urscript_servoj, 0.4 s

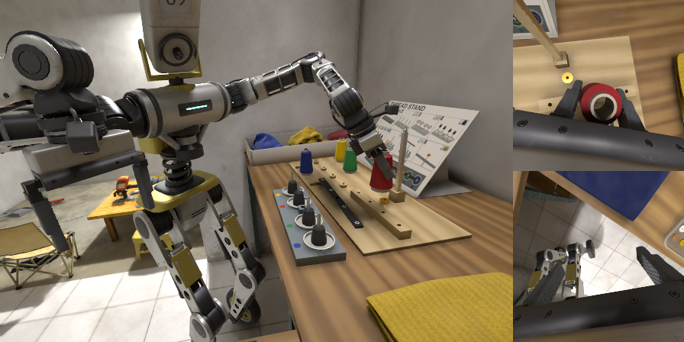R joints 145 84 -127 125 -75 102 -139, 310 -347 1037, 0 0 -100, 0 -100 0, 110. L joints 111 36 -123 95 -107 65 89, 568 229 951, 46 21 -86, 42 -91 0, 49. Torso joints 397. Base. Camera 681 -445 1208, -60 72 -35, 79 61 -9
servoj([2.5348, 1.4711, -2.2117, 2.1882, -1.3133, 1.7815, -2.4268]) # right
rq_move(0) # right
servoj([1.9329, 0.6299, -2.1451, 1.6594, -1.8638, 1.1334, 1.5523]) # left
rq_move(142) # left
set_torso([0.397])
set_base([0.000, 0.000, 0.0000])

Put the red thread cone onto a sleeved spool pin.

servoj([2.5357, 1.4710, -2.2110, 2.1881, -1.3130, 1.7824, -2.4267]) # right
servoj([2.0753, 0.6417, -2.1361, 2.0334, -1.8254, 1.3526, 1.9555]) # left
rq_move(165) # left
